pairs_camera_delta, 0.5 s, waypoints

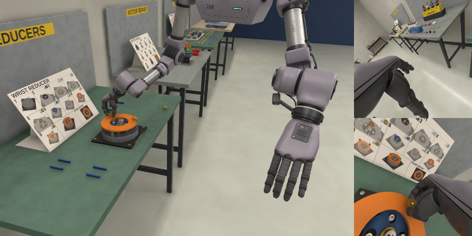R -341 -21 1323, -2 89 45, -84 -26 48, 21, tips 14 29 124, 22 64 125, 5 65 125, -12 42 57, -28 39 51. L 241 136 604, -2 89 46, 57 -36 74, 96, tips 15 12 123, 26 -105 124, 5 -106 125, -16 -106 122, -40 -102 103. Base. Camera 692, 3 -89 -46

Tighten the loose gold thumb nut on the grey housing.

R: position x=-2 y=-1 z=+1 rotation rx=-1.0 ry=+55.5 rz=+28.6 grip=-13 thumb thumb_x=+1 thumb_y=+7 thumb_z=-2 index index_x=+0 index_y=-4 index_z=-1 middle middle_x=+0 middle_y=-3 middle_z=-1 ring ring_x=+0 ring_y=-1 ring_z=+1 little little_x=+0 little_y=+0 little_z=+0 | L: position x=+0 y=+0 z=+0 rotation rx=+0.1 ry=+0.0 rz=+0.0
